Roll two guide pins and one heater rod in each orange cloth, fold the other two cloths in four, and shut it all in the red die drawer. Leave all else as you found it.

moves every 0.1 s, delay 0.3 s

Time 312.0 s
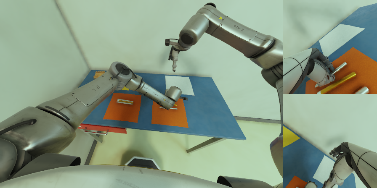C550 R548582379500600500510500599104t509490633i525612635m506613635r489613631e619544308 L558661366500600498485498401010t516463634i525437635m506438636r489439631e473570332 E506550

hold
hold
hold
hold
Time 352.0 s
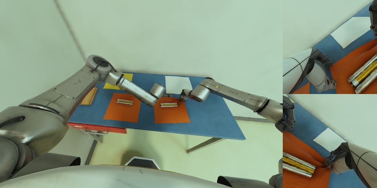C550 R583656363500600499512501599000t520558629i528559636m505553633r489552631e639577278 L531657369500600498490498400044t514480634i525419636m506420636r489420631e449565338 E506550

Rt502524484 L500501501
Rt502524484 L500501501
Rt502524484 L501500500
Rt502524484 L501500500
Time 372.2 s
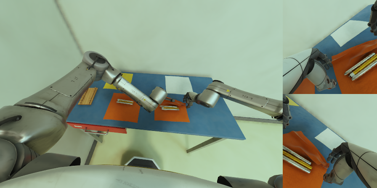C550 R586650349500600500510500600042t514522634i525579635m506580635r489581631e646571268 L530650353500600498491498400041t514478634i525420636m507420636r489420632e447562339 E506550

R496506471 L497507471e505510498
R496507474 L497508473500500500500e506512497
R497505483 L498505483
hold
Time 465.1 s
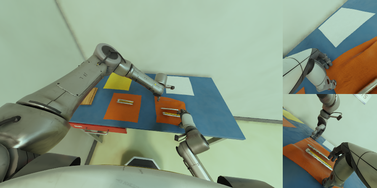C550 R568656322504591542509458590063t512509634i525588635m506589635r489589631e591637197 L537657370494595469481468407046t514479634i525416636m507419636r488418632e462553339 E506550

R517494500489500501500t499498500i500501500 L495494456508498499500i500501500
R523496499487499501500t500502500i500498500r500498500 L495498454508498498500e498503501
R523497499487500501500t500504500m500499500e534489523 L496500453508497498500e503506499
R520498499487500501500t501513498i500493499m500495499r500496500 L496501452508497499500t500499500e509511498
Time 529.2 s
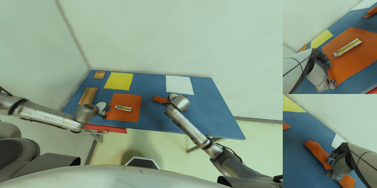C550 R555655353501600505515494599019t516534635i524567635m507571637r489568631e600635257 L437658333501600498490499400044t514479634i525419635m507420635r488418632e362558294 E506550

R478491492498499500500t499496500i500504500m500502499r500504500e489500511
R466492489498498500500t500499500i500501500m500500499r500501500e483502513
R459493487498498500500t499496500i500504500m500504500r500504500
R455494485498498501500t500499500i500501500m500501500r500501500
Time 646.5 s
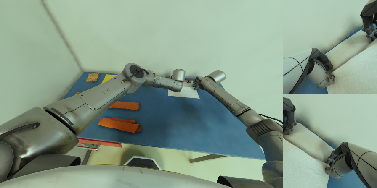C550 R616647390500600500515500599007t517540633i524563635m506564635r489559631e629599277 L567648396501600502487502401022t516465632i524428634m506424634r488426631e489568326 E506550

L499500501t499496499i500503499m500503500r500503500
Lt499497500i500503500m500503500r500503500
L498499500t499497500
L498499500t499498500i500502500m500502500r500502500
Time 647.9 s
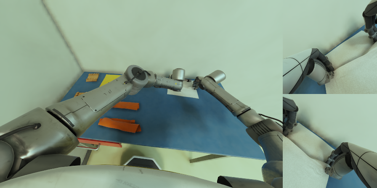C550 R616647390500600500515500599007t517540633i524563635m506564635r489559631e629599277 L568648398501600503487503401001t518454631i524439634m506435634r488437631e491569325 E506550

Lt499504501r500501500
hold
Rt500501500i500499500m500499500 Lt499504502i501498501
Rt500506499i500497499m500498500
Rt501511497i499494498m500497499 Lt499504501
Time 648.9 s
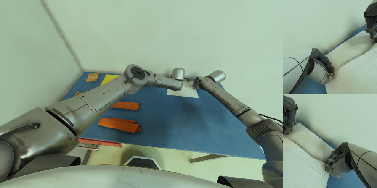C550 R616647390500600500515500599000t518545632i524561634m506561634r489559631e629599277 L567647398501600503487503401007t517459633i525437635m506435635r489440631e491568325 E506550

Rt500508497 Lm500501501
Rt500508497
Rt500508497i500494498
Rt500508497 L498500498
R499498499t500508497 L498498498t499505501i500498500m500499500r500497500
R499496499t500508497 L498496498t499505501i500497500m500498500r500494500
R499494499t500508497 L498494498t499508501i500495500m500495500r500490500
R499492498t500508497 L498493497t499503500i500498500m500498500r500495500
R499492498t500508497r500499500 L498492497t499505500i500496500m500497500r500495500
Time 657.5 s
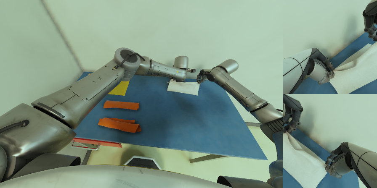C550 R615628388500600500507500600000t518545632i525560634m506561634r489557631e635589276 L566628395500600498483498401001t518455632i525438635m507437635r489442632e483554331 E506550

R498484492t500508497 L497484490500499500500t500492497
R498485492t500508497 L497484490500498500500t500492497
R499485491t500508497 L497485488t500492497
R499488493500501500500t500508497 L497489491t500492497
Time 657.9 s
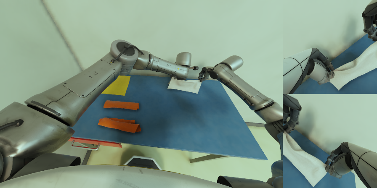C550 R615622386500600500508500600000t518545632i525560634m506561634r489557631e637586275 L566621392500600498484498401001t518455632i525438635m507437635r489442632e481547333 E506550

Rt500508497 Lt500492497
Rt500508497 Lt500492497
Rt500508497 Lt500492497
Rt500508497 Lt500492497
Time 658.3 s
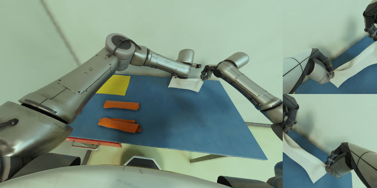C550 R615616383500600500508500600000t518545632i525560634m506561634r489557631e639584274 L565616389500600499486499401001t518455632i525438635m507437635r489442632e478543334 E506550

Rt500508497 Lt500492497
Rt500508497 Lt500492497
R498498498t500508497 Lt500492497
Rt500508497 Lt500492497
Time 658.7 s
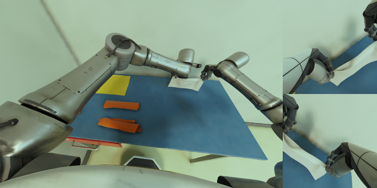C550 R615616383500600500509500600000t518545632i525560634m506561634r489557631e639584274 L565616389500600498486498401001t518455632i525438635m507437635r489442632e478543334 E506550

R499498499t500508497 Lt500492497
Rt500508497 Lt500492497
Rt500508497 Lt500492497
Rt500508497 Lt500492497
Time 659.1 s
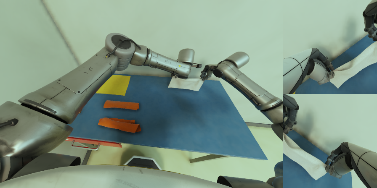C550 R615616383500600500509500600000t518545632i525560634m506561634r489557631e639584274 L565616389500600498486498401001t518455632i525438635m507437635r489442632e478543334 E506550

Rt500508497 Lt500492497
Rt500508497 Lt500492497
Rt500508497 Lt500492497
Rt500508497 Lt500492497
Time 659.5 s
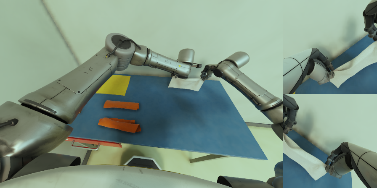C550 R615616383500600500509500600000t518545632i525560634m506561634r489557631e639584274 L565616389500600498486498401001t518455632i525438635m507437635r489442632e478543334 E506550

Rt500508497 Lt500492497
R498501494501500500500t500508497 L498501494501499500500t500492497
R497505487503501499500t500508497 L497505487503499499500t500492497
R497509482504501499500t500508497e506507482 L496508482504500499500t500492497
R497509481504501500500t500508497 L495509481504500499500t500492497
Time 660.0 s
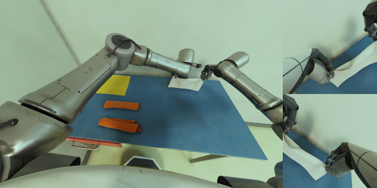C550 R615616383500600500509500600000t518545632i525560634m506561634r489557631e639584274 L565616389500600498486498401001t518455632i525438635m507437635r489442632e478543334 E506550

R497509482504501500500t500508497 L496510482504500499500t500492497e498504501
R497510483505500500500t500508497 L497511482504500499500t500492497
R497510482505500499500t500508497 L497510482504500500500t500492497
R497511482504500499500t500508497 L497511482505500500500t500492497
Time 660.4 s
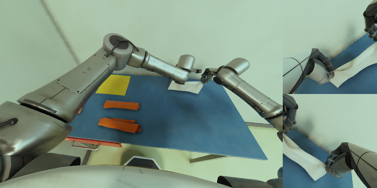C550 R615619377501600505510495599000t518545632i525560634m506561634r489557631e642586266 L564619383501600503487503401001t518455632i525438635m507437635r489442632e476544335 E506550

R497511482504500500500t500508497 L497510482505500499500t500492497
R497511483505500500500t500508497 L497511482504500499500t500492497
R497511483505500499500t500508497 L497512483504500499500t500492497
R497512483504500499500t500508497 L497512483504500500500t500492497e505508498
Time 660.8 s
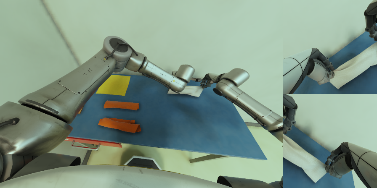C550 R614624370502599512510488599000t518545632i525560634m506561634r489557631e643591257 L564625376502599510487510401001t518454632i525438635m507437635r489442632e475546335 E506550

R497512483504500500500t500508497 L497512483504501500500t500492497e506507498
R497512484504500500500t500508497 L497512484505500499500t500492497
R497512484504500499500t500508497 L497512484505500499500t500492497
R497512483504500499500t500508497 L497512483504500499500t500492497
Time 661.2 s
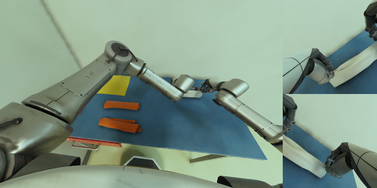C550 R613629363502598519510481598000t518545632i525560634m506561634r489557631e643596247 L563630369503599516487517402001t518454632i525438635m507437635r489442632e475549335 E506550

R497511483505500499500t500508497 L497511483504500499500t500492497
R497511483505500500500t500508497 L497511483504500500500t500492497
R498511483504500500500t500508497 L497511482504500500500t500492497e507510496
R498511482504500499500t500508497 L498511482505500499500t500492497e510509495
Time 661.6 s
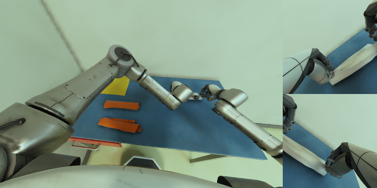C550 R612635357503597525510475596000t518546632i525560634m506561634r489557631e642601238 L562635363504597523487524404001t518454632i525438635m507437635r489442632e476554335 E506550

R497510482505500499500t500508497 L497510482505500499500t500492497
R496509482505500499500t500508497 L497509482504500500500t500492497
R496508482504500500500t500508497 L497509481504500500500t500492497
R497508481503500500500t500508497 L497508481504500499500t500492497
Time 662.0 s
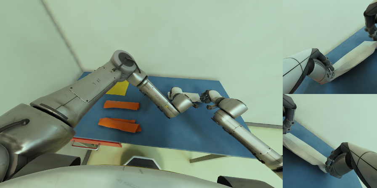C550 R612640350503595531510469594000t518546632i525560634m506561634r489557631e639607228 L562640356505595530487530405001t518454632i525438635m507437635r489442632e479558333 E506550

R497507480503500500500t500508497 L497507481504500499500t500492497
R497505480504500499500t500508497 L497506480503500500500t500492497e509508494
R498503485t500508497 L497503485502500500500t500492497e507504496
Rt500508497 L498501492t500492497
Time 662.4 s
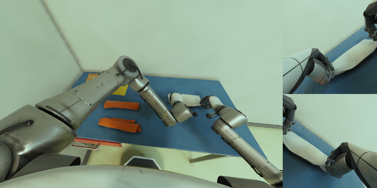C550 R611643343504593537510463592000t518546632i525560634m506561634r489557631e634612217 L561644349506593536487536408001t518454632i525438635m507437635r489442632e481563332 E506550

R499500499t500508497 L499500498t500492497
Rt500508497 Lt500492497
Rt500508497 Lt500492497
Rt500508497 Lt500492497
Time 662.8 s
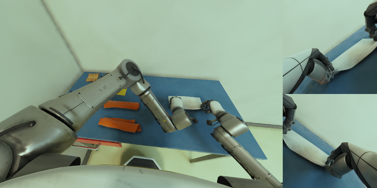C550 R611645337504591540510459591000t518546632i525560634m506561634r489557631e631614210 L560646343506592539488539409001t518454632i525438635m507437635r489442632e484565331 E506550

Rt500508497 Lt500492497
Rt500508497 Lt500492497
Rt500508497 L500499500t500492497
Rt500508497 Lt500492497
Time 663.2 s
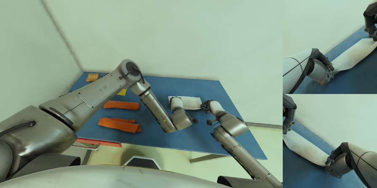C550 R611645337504591540510460591000t518546632i525560634m506561634r489557631e631614210 L560646343506592539488539409001t518454632i525438635m507437635r489442632e484565330 E506550

Rt500508497 Lt500492497
Rt500508497 Lt500492497
Rt500507497 Lt500493498i499506498
R499498499497500500500t500503499i499497499m500499500r500503500 L499498498497500500500t500497499i499504499m500502499r500498500
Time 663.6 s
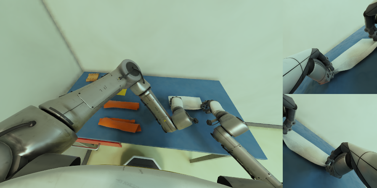C550 R611645337504591540510460591000t518546632i525560634m506561634r489557631e631614210 L560646343506592539488539409001t518454632i525438635m507437635r489442632e484565330 E506550

R499498498495500501500t499496501i499502500m500502501r500506500 L499498498495500500500t499504501i500499500m500500499r500495500
R498498498494500501500t498489502i500507501m500506501r500510500 L498498498494500501500t498511502i500495500m500496500r500491500
R498498498493500501500t498491502i500504501m500504501r500506500 L498498497493500501500t498509502i500497500m500498500r500495500
R499497498493500500500t498490501i500506501m500506500r500506500 L499498498493500501500t498510502i500495501m500495501r500494500
R499498498493500500500t499497500i500501500m500502500r500502500e514483513 L499498498493500501500t499503500i500499500m500499500r500498500
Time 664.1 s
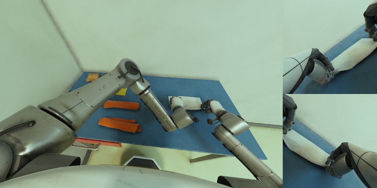C550 R610645337503594535510465593004t517542633i524562634m506563635r489563631e634611212 L560645342505594533487533407005t517458633i525437635m507436635r488437632e482564331 E506550

R499498498493500501500t499495500i500504500m500504500r500504500 L499498498494500501500t499505500i500496500m500496500r500495500
R499498498493500501500t500499500i500501500m500501500r500501500 L499498498494500501500t500500499i500499500m499500500r500499500
R498498498494499501500t499496500i500505500m500504500r500504500 L499498498493500501500t499503500i500496500m500496500r500497500e498494502
R498498498494499501500t500498500i500502500m500502500r500502500 L498498498493500500500t500501500i500498500m500498500r500499500
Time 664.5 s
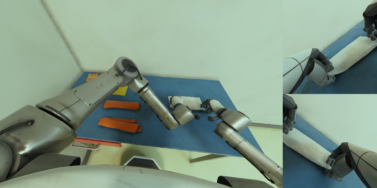C550 R610645336503597526510474596017t516534634i525567635m506567635r489568631e638606216 L560645341504597524487524404017t516466634i525433635m507433635r488432632e480564332 E506550

R499497498493500500500t499495500i500505500m500505500r500505500 L498498498494500500500t499505500i500495500m500495500r500495500
R499498498493500500500t500498500i500502500m500502500r500502500 L499498498494500501500t500502500i500499500m500499500r500499500
R499498498493500501500t499496500i500505500m500504500r500505500 L499498498493500501500t499505500i500496500m500496500r500496500
R499498498494500501500t499494500i500506500m500506500r500506500 L499498498494500501500t499506500i500494500m500494500r500494500
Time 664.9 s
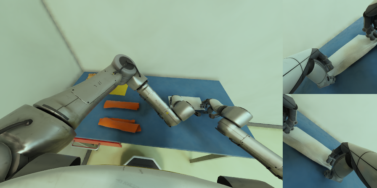C550 R610645335501599517510483598024t515531634i525571635m506571635r489571631e642600220 L560645340503599514487515402023t515468634i525430635m507430635r488429632e479562333 E506550

Lt499506500
R499499498499500500500 L499499499499500500500i500496500m500496500
hold
Lt500501500
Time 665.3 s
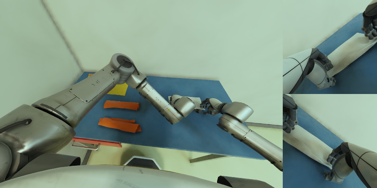C550 R610645334501600507510493599035t514525634i525577635m507576635r489577631e645596224 L560645339501600506487506401034t514474634i525424635m507424635r488424632e477561334 E506550

R499498500
hold
hold
R499499499 L498500500
hold
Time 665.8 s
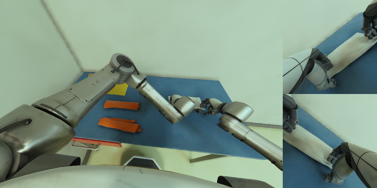C550 R610645334500600507510493599040t514523634i525578635m507579635r489579631e645595225 L560645340501600505487505401039t514477634i525422635m507422635r488421632e477561334 E506550

hold
hold
R498499498497500500500 L497499497497500500500
R496500497495500500500 L496499496495500501500
R496500496494500500500 L495500496494500501500
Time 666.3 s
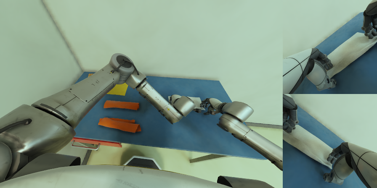C550 R610645334500600507510493599040t514523634i525578635m507579635r489579631e645595225 L560645340501600505487505401039t514477634i525422635m507422635r488421632e476561334 E506550

R497500495494500500500 L496500495495500501500
R497499496496500501500 L497500494496500501500
R497500496498500501500 L498499494497500500500
R498500495498500500500 L499499494498500500500
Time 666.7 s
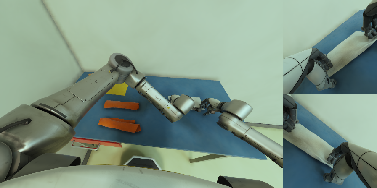C550 R609645333500600501510499599040t514523634i525578635m507579635r489579631e646594227 L559645338500600499487499401039t514477634i525422635m507422635r488421632e475561334 E506550

R498500494498500500500 L499499493498500500500
R498499494 L498500493
R499500494499500500500 L498500493e504498499
R499499494 L498499493
